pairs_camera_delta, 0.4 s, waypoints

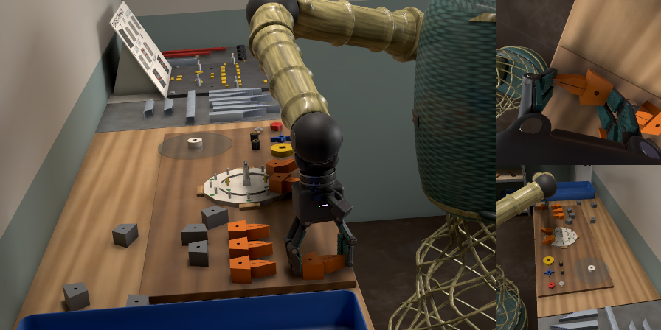R 129 169 1392, 6 93 36, -97 13 -18, 80. Camera 704, -6 -93 -36

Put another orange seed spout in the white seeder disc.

position x=-2 y=-18 z=-3 rotation rx=+0.1 ry=+1.2 rz=+0.4 grip=-10
